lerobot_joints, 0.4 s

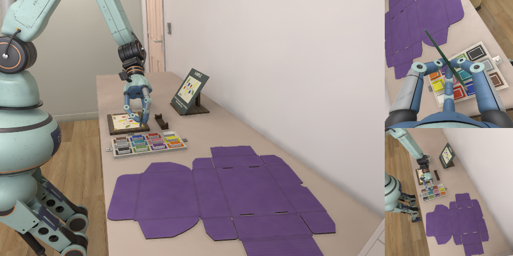R joints 6 23 129 -73 44 -58, 353 -208 110, 0 -67 -74, -47 65 -59, 10, tips 0 -13 146, 10 6 145, -11 7 146. Torso joints 278. Base. Camera 237 -1127 418, 28 89 -35, 96 -30 0
{"j1.pos": 5.8, "j2.pos": 22.9, "j3.pos": 129.0, "j4.pos": -73.4, "j5.pos": 43.6, "j6.pos": -58.5, "grip.pos": 7, "thumb_x.pos": 0.0, "thumb_y.pos": -13.2, "thumb_z.pos": 146.4, "index_x.pos": 10.3, "index_y.pos": 5.8, "index_z.pos": 145.3, "middle_x.pos": -11.4, "middle_y.pos": 6.7, "middle_z.pos": 146.5, "t1.pos": 278.0, "forward.pos": 0.0, "left.pos": 0.0, "turn_left.pos": 0.0}

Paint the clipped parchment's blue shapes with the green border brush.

{"j1.pos": 6.4, "j2.pos": 25.5, "j3.pos": 128.9, "j4.pos": -76.7, "j5.pos": 42.8, "j6.pos": -54.8, "grip.pos": 0, "thumb_x.pos": 0.0, "thumb_y.pos": -12.0, "thumb_z.pos": 145.8, "index_x.pos": 6.0, "index_y.pos": 3.4, "index_z.pos": 143.0, "middle_x.pos": -9.4, "middle_y.pos": 7.5, "middle_z.pos": 145.9, "t1.pos": 278.0, "forward.pos": 0.0, "left.pos": -0.2, "turn_left.pos": 0.0}
